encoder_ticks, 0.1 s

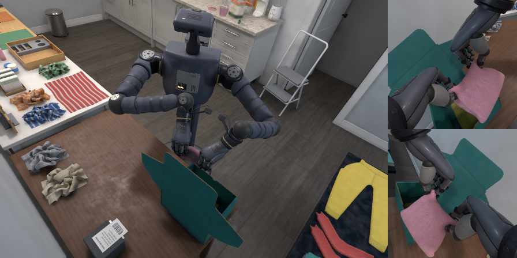R joints 81 10 -73 106 41 -98 80, 522 72 270, 11 8 -99, 99 8 12, 5, tips 16 29 124, 21 50 126, 3 48 126, -13 47 122, -28 49 110. L joints 62 46 -43 102 83 -75 -4, 559 159 270, 2 -14 -99, -63 76 -12, 3, tips 16 -36 125, 22 -54 127, 4 -54 125, -13 -49 122, -27 -49 109. Torso joints 704. Base. Camera 1152 131 1057, -70 -4 -71, -17 98 11
2970,2163,1221,3249,2515,928,2955,5,16,29,124,21,50,126,3,48,126,-13,47,122,-28,49,110,2756,2569,1562,3203,2992,1193,2000,3,16,-36,125,22,-54,127,4,-54,125,-13,-49,122,-27,-49,109,704,0,0,2048

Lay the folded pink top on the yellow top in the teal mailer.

2977,2103,1199,3121,2489,965,2960,0,20,69,105,18,25,112,5,35,118,-13,48,122,-28,50,110,2779,2529,1560,3049,3037,1178,1841,0,22,-80,100,18,-25,113,5,-44,120,-12,-48,122,-28,-49,109,705,0,0,2048
